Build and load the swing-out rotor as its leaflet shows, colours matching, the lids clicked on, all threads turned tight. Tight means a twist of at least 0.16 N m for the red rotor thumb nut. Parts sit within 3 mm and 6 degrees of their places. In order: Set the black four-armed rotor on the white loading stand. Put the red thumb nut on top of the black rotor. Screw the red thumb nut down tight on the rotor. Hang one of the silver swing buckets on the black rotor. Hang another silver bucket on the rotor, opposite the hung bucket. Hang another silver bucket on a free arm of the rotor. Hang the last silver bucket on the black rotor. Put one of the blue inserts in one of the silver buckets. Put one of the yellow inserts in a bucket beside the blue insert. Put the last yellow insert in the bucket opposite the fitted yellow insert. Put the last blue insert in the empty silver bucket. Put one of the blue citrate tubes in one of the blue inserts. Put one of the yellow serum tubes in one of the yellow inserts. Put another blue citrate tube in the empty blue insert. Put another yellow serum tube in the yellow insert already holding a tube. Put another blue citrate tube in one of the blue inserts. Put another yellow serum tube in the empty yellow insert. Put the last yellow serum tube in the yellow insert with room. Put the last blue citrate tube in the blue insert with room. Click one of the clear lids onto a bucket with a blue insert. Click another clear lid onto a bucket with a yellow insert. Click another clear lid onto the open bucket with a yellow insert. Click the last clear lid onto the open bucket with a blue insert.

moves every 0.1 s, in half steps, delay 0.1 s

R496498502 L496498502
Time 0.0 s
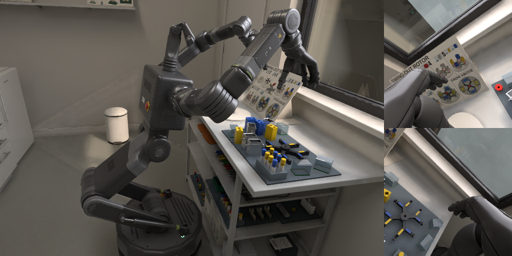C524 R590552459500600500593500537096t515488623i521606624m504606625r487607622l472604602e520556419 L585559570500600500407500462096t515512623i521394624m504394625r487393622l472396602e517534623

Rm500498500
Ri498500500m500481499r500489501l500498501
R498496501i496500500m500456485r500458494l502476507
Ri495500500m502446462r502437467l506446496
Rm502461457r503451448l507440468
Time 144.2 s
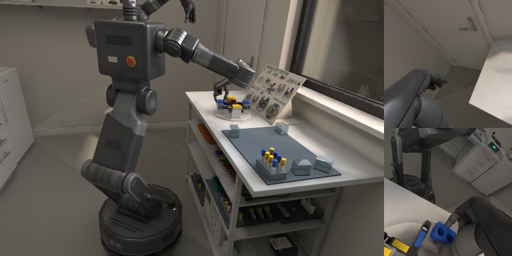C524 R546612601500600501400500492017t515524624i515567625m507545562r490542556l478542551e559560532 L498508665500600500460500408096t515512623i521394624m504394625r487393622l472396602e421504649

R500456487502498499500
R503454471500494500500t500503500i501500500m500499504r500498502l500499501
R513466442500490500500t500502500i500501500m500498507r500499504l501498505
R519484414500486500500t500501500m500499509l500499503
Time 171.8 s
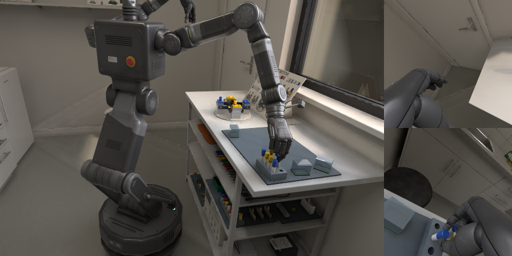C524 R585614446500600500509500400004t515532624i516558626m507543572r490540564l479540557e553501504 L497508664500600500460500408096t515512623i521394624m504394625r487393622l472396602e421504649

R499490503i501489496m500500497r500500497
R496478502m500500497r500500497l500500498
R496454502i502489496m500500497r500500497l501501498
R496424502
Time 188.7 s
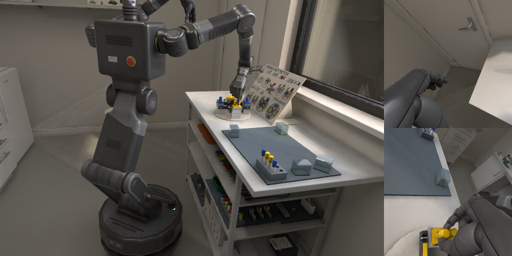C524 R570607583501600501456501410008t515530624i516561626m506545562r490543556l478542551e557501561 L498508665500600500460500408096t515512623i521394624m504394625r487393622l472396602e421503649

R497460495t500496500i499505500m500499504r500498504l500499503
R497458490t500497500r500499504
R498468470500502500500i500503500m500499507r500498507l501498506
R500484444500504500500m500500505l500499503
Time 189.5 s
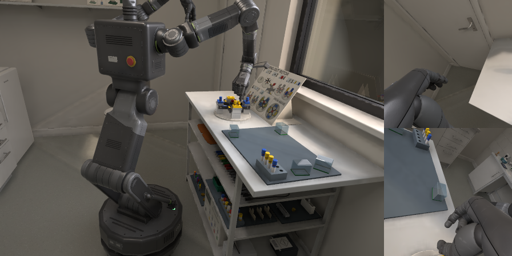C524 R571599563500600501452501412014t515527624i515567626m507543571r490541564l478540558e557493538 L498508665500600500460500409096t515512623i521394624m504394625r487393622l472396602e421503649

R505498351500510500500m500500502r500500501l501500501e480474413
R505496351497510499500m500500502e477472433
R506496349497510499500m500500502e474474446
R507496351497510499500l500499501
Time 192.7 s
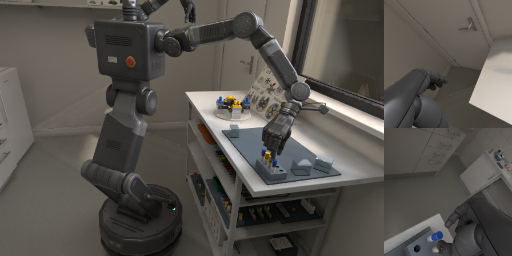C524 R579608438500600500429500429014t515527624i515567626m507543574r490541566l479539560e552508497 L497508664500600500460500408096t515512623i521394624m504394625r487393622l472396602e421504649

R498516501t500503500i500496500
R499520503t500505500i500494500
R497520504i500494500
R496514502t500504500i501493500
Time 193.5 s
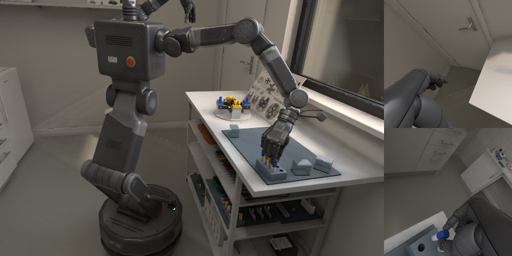C524 R579614438500600500429500429005t515531625i516559625m507543574r490540566l479539560e553513497 L497508664500600500460500408096t515512623i521394624m504394625r487393622l472396602e421504650

Rt501512496i502489496
Rm500500497r500500497l501501497
R498490501m500500497r500500497l501501497
R498476501m500500497
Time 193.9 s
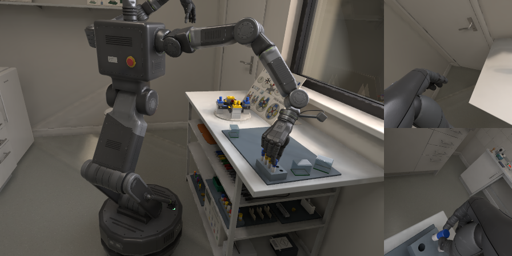C524 R579613438500600500429500429004t515532624i516558625m507543569r490540561l479540555e553513497 L497508664500600500460500408096t515512623i521394624m504394625r487393622l472396602e421504650

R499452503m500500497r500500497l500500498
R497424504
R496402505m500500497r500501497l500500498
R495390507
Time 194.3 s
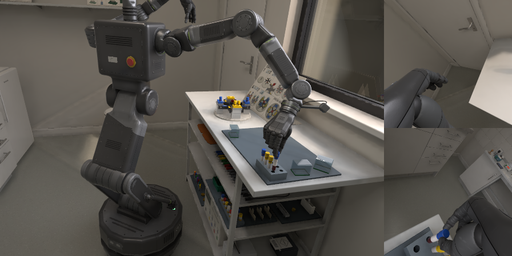C524 R579598438500600500429500429004t515532624i516558625m507544566r491541558l479540553e550502497 L497508664500600500460500408096t515512623i521394624m504394625r487393622l472396602e421504650

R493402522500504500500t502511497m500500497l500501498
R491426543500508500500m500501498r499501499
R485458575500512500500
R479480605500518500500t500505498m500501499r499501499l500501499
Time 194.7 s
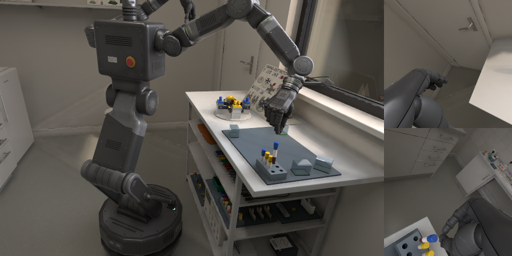C524 R577586446500600500426500433000t516539622i517551623m507544564r490542557l479541551e545488502 L497508664500600500460500408096t515512623i521394624m504394625r487393622l472396602e421504649

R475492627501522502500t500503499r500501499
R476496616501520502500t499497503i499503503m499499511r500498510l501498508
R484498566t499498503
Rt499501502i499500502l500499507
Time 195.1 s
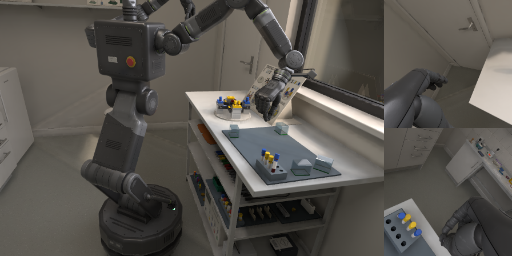C524 R573585466500600499419499442000t515537624i516554625m506543572r490540564l479539557e544481509 L497508665500600500460500408096t515512623i521394624m504394625r487393622l472396602e421504649

Rt499505500i500497500
R499498498500500500500t500503499i500498499
R501502493496498502500t500499499i500501499
R506508486494492505500t500493500i499508500
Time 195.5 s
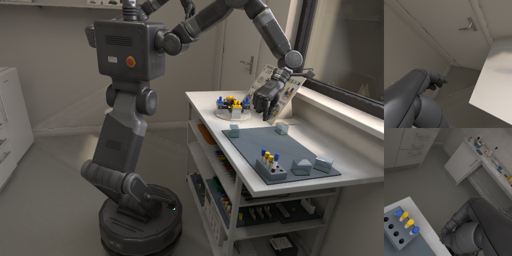C524 R573585466499600499419499442000t515538625i517551625m506544574r490540566l478539560e545482509 L497508664500600500460500409096t515512623i521394624m504394625r487393622l472396602e421504649

R518526464488484511500t500489500i498518501
R529548443480476519500t500489500i499514499
R535568428473472523500
R537578423471470522500
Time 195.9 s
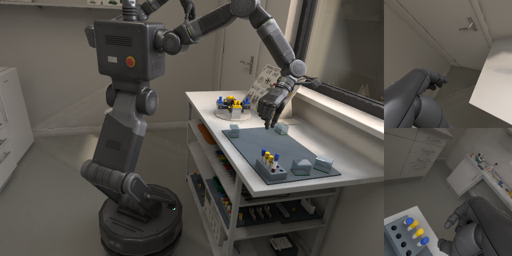C524 R578594455489598486429482432013t515527624i515566625m506544575r490540566l478539560e553496509 L497508664500600500460500408096t515512623i521394624m504394625r487393622l472396602e421504649

R528566436474474515500
R518546455480482510500
R507520478488490504500
hold
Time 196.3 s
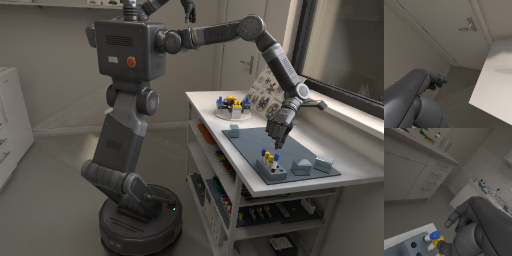C524 R583604444483594471441467427014t515526624i515567625m506544575r490540567l478539560e558511508 L498508664500600500460500408096t515512623i521394624m504394625r487393622l472396602e421504650

hold
hold
hold
hold
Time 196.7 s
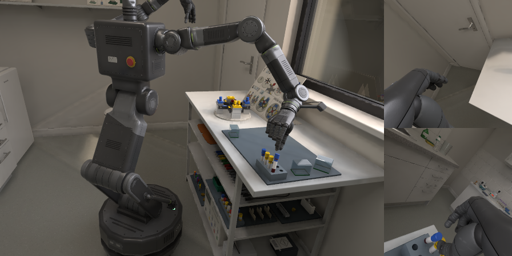C524 R583604444483594471441467426014t515526624i515567625m506544575r490540567l478539560e558511508 L497508664500600500460500408096t515512623i521394624m504394625r487393622l472396602e421504650

R498500501
R497504499
R495512496
R493518495t500504500i499499500
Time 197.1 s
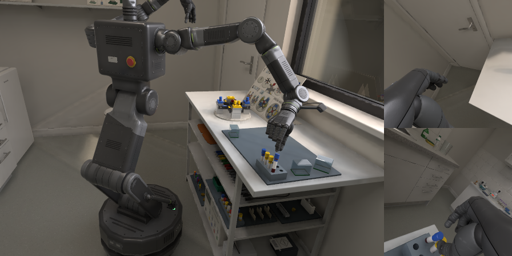C524 R582606444483594471441467426014t515526624i515567625m506544575r490540566l478539560e558513508 L497508664500600500460500408096t515512623i521394624m504394625r487393622l472396602e421504650

R493522495t500506500i499497500
R495520494i500496500
R495514496t500505500i500496500
R496508497t500504500i500496500
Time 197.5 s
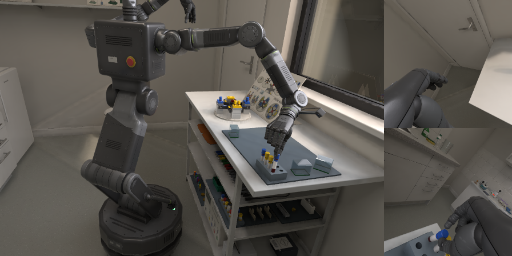C524 R582610443483594471441467426006t515532624i515563625m506544574r490540566l478539560e559516507 L497508664500600500460500408096t515512623i521394624m504394625r487393622l472396602e421504650

Rt500504500i500496500
Rt500501500i500499500
R498498501t501505498i501495498m500500499r500500498l501500499
Rt501509497i502490497m500500497r500500497l501500497
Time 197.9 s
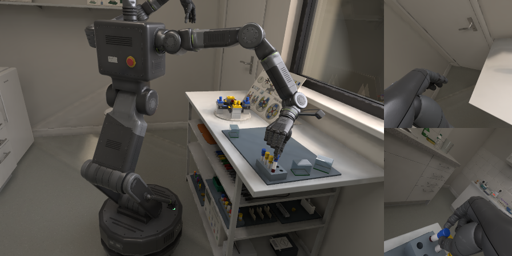C524 R582611442483594471441467426004t515534624i515562625m506544574r490540566l479539560e559517507 L497508664500600500460500408096t515512623i521394624m504394625r487393622l472396602e421504650

Rt501511496i502489496
Rm500500497r500500497l501500497
Rm500500497r500500497
R497492504i501490497m500500497r500500497l500500498
R498484505m500500497r500500497l500500498
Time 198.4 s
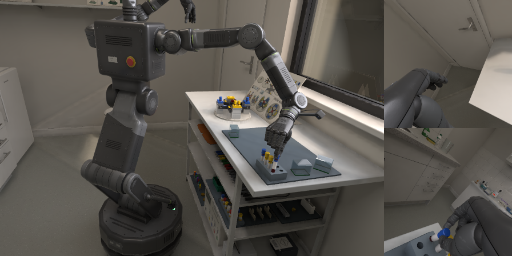C524 R582611442483594471441467426003t515535624i516561625m506544570r490540562l479539556e559517507 L497508664500600500460500408096t515512623i521394624m504394625r487393622l472396602e421504649

R502476508
R503472510m500500497r500501497l500501498
R503472510
R502472508t501510497m500500497r500501498l500501498
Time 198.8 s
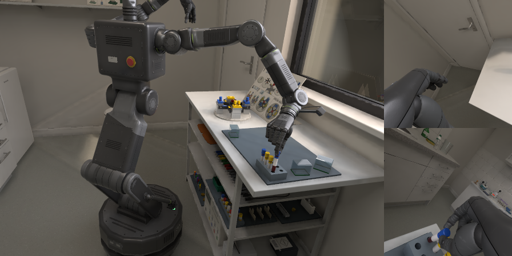C524 R582607444484594471441467426003t515535624i515561625m506544566r490540558l479540553e558513508 L497508664500600500460500408096t515512623i521394624m504394625r487393622l472396602e421504650

R500470504
R499462503m500501498r500501499l500501499
R496438505
R497412511502502499500
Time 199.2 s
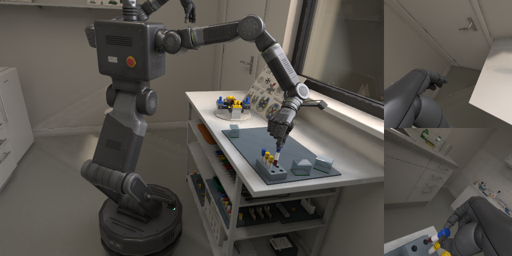C524 R583600444483594471441467426003t515535624i515561625m506545564r490541557l478541551e557507509 L497508664500600500460500408096t515512623i521394624m504394625r487393622l472396602e421504650

R490392530502506499500m500500499r500501499
R485390555504510498500
R479408587504516498500
R473434610505522497500
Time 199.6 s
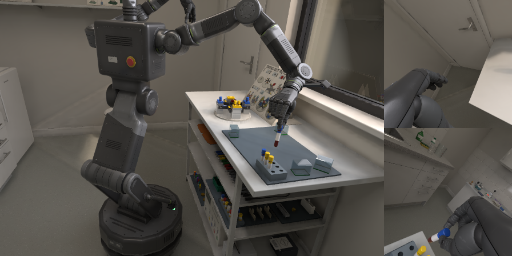C524 R581580452484595473437469429003t515535624i515561625m506545563r490542556l478541551e552489515 L497508664500600500460500408096t515512623i521394624m504394625r487393622l472396602e421504650

R470464630505526497500
R467484638507528496500
R466496641507530496500
R466498641506530495500
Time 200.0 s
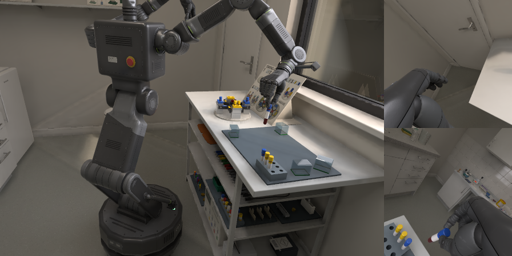C524 R574574481482596480423474441003t515535624i515561625m506545563r490542556l478541551e547480522 L497508664500600500460500408096t515512623i521394624m504394625r487393622l472396602e421504649

R465500642506530495500
R465498642506530495500
R465498642506530495500
R465500643506528495500
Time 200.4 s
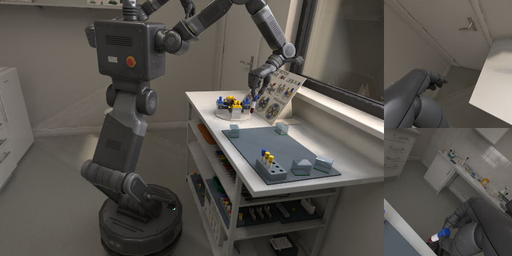C524 R569573506483598486414478455003t515535624i515561625m506545563r490542556l478541551e545476527 L497508664500600500460500408096t515512623i521394624m504394625r487393622l472396602e421504649

R465502642506528495500e498498505
R465500643505530493500e502506481
R466498641505530493500e505510484
R465498642505530493500e512516489
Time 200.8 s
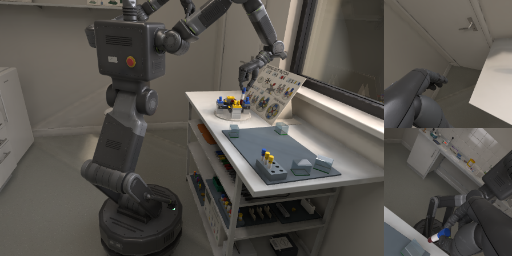C524 R562574534485599492406483471003t515535624i515561625m506545563r490542556l478541551e545475527 L497508665500600500460500408096t515512623i521394624m504394625r487393622l472396602e421504649

R465500642505530493500e514516506
R465500643505530493500e514514520
R465500643503530492500e519520524
R464498644503530492500e517518534
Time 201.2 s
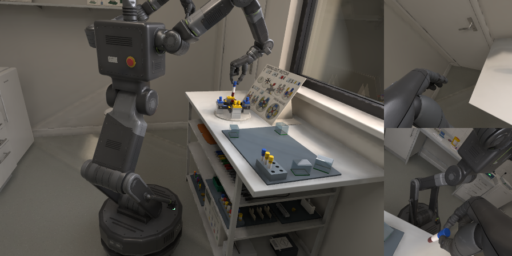C524 R556574563489599496401489490003t515535624i515561625m506545563r490542556l478541551e547478531 L497508664500600500460500408096t515512623i521394624m504394625r487393622l472396602e421504649

R465498642503530492500e520522535
R465500639504530491500e516520548
R469504624504526494500e517524543
R474510603504522494500e516526541
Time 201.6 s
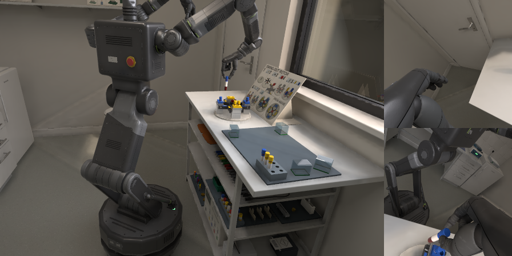C524 R549574593495600498401495510003t515535624i515561625m506545563r490542556l478541551e550481541 L498508665500600500460500408096t515512623i521394624m504394625r487393622l472396602e421504649

R481528573503518496500
R490548546504512498500
R496566522
R499572507
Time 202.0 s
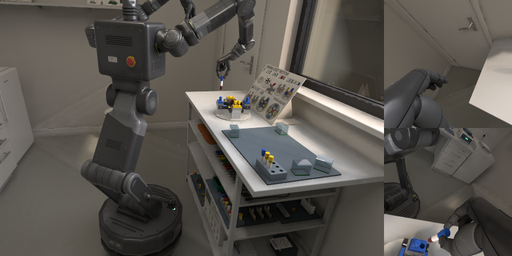C524 R546583604496600499402496518003t515535624i515561625m506545563r490542556l478541551e553487549 L497508665500600500460500408096t515512623i521394624m504394625r487393622l472396602e421504649

R500558500
R499538498
R497514499
hold
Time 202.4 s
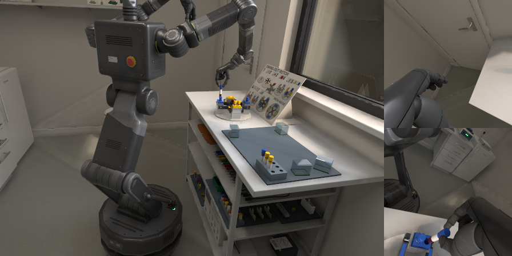C524 R547592604496600499402496519003t515535624i515561625m506545563r490542556l478541551e555492551 L498508665500600500460500408096t515512623i521394624m504394625r487393622l472396602e421504649

hold
hold
R497498499
hold
hold
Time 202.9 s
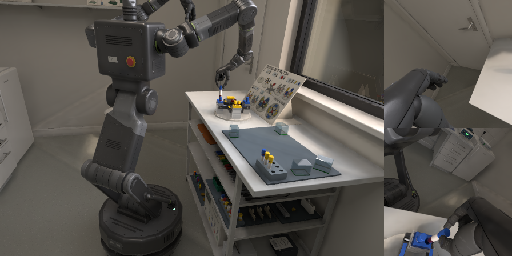C524 R546592604496600500402496519003t515535624i515561625m506545563r490542556l478541551e556492551 L498508665500600500460500408096t515512623i521394624m504394625r487393622l472396602e421504649

R495498496
hold
hold
hold
R497502499
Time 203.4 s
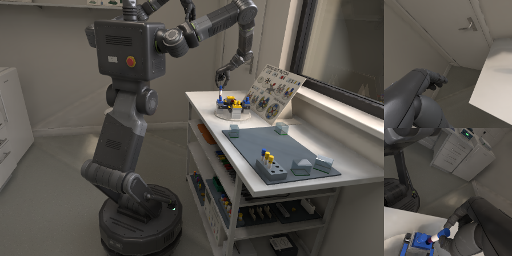C524 R546592604496600500402496519003t515535624i515561625m506545563r490542556l478541551e556492551 L498508665500600500460500408096t515512623i521394624m504394625r487393622l472396602e421504649

R498508501
R498518501
R497528499
R496538497
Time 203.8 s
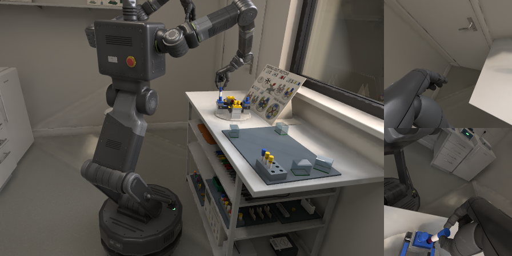C524 R546596604496600499402496519003t515535624i515561625m506545563r490542556l478541551e556494552 L497508665500600500460500408096t515512623i521394624m504394625r487393622l472396602e421504649

R498544496502500499500
R499542498
R497534499
R497522499
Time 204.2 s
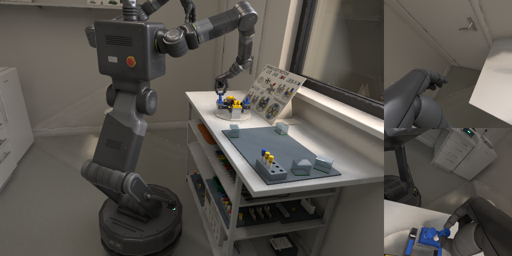C524 R546605604496600500402496519003t515535624i515561625m506545563r490542556l478541551e558500555 L498508665500600500460500408096t515512623i521394624m504394625r487393622l472396602e421504649

R497514499
hold
hold
hold
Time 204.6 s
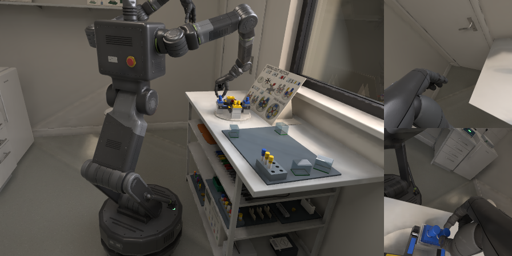C524 R546607604496600500402496519003t515535624i515561625m506545563r490542556l478541551e559501555 L497508665500600500460500408096t515512623i521394624m504394625r487393622l472396602e421504649

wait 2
R497498499t500505499i501494499
R497500499t501500500i500499500
Rt500499500i500501500
Rt500499500i500502500
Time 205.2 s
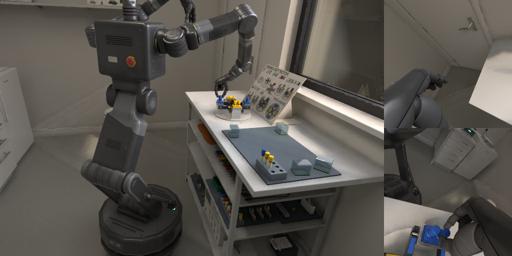C524 R546607604496600500402496519005t515533624i515562625m506545563r490542556l478541551e559501555 L498508665500600500460500408096t515512623i521394624m504394625r487393622l472396602e421504649

R497486499t500498500i500502500
R496474497t500498500i500503500
R497468495t500495500m500500502r500499501l500499501
R499470489r500497503l500499504
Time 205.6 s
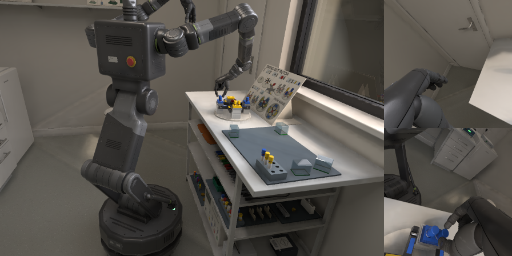C524 R546603604496600500402496519010t515530624i515566625m506545563r490542556l478541551e558499554 L498508665500600500460500408096t515512623i521394624m504394625r487393622l472396602e421504649

R502482470t500496500i500501500m500497505r500499506l500499503
R507490447500498500500m500499507r500500505l501499506
R514496412499496498500i500501500m500500504r500499503l501499504
R519498387499494498500m500500502r500500502l501499504
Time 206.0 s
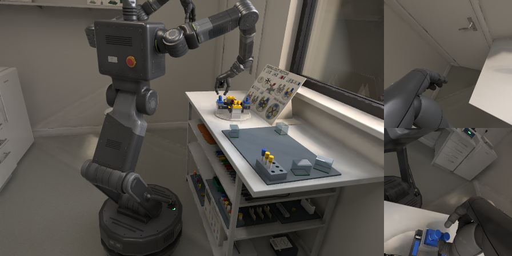C524 R548601594497600500402497517013t515527624i515567625m506543570r490540562l479539558e558496545 L498508665500600500460500408096t515512623i521394624m504394625r487393622l472396602e421504649

R522498367499492498500m500500502r500500502
R522498358500492500500r500500502e489484413
R525498355499492498500m500500502r500500502
R525498355497492499500m500500502
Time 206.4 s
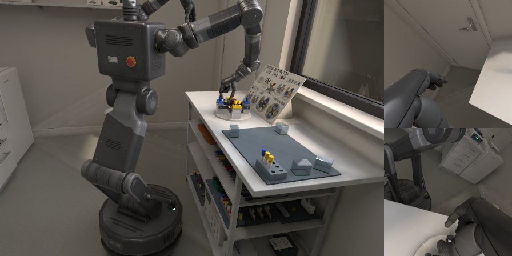C524 R553601571497600501401497513014t515527624i515568625m506543571r490540565l479539560e556493527 L498508664500600500460500408096t515512623i521394624m504394625r487393622l472396602e421504649

R525496355497492499500m500500502
R525496355497492499500
R526498354499492498500m500501502
R526498354498492496500
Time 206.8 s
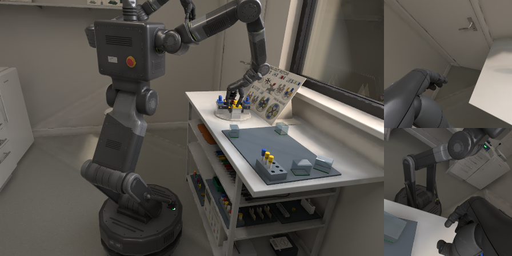C524 R558601542497600501400497508014t515527624i515568625m506543573r490540566l479539560e552489517 L497508665500600500460500408096t515512623i521394624m504394625r487393622l472396602e421504649

R526498354498492496500
R527496356497492499500
R527496356497492499500
R526496357499492498500
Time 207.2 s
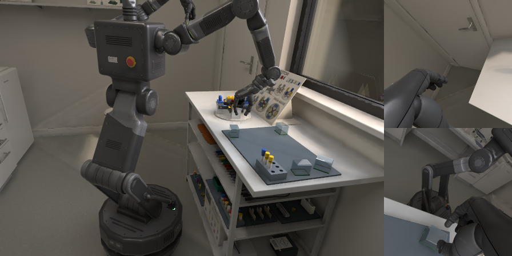C524 R563601513498600501400498503014t515527624i516568625m506544574r490540566l479539560e550489510 L497508664500600500460500408096t515512623i521394624m504394625r487393622l472396602e421504649

R526498354498492496500
R526502354499492498500
R527506358497492499500
R525512359497492499500
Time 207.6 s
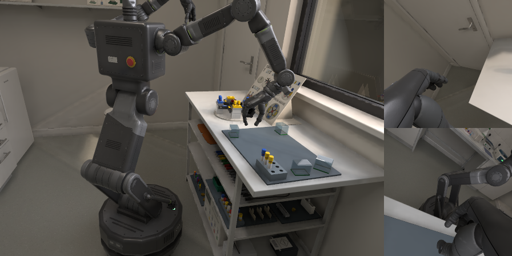C524 R569602484499600501400499498014t515527624i516568625m506544574r490540566l479539560e551495505 L497508664500600500460500408096t515512623i521394624m504394625r487393622l472396602e421504649

R524516367498492496500
R522518376
R518516399499494498500
R514514426
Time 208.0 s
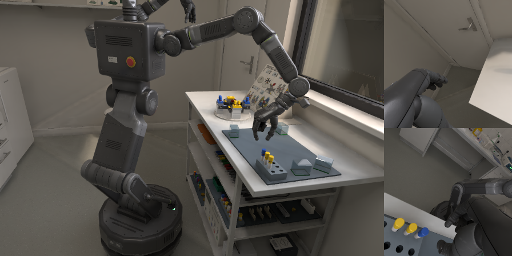C524 R573606458500600501400500494014t515527624i516568625m506544574r490540566l479539560e554510500 L497508664500600500460500408096t515512623i521394624m504394625r487393622l472396602e421504649

R508510458
R504504482
hold
R498498501
